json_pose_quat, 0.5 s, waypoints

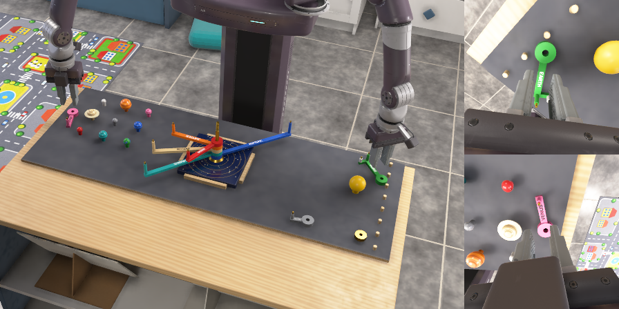R 420 -409 82, 0 0 -100, 27 -96 0, 25. L 331 491 61, 0 1 -100, 60 -80 0, 25. Base. Camera 1633 441 1156, -72 -20 -67, -31 95 5
{"right": {"position": [0.420, -0.409, 0.082], "rotation": [0.002, -0.991, -0.136, 0.002], "gripper": 0.025}, "left": {"position": [0.331, 0.491, 0.061], "rotation": [0.003, -0.949, -0.316, -0.002], "gripper": 0.025}, "base": [0.000, 0.000, 0.000]}

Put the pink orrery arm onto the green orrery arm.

{"left": {"position": [0.326, 0.487, 0.022], "rotation": [0.003, -0.948, -0.319, -0.002]}}
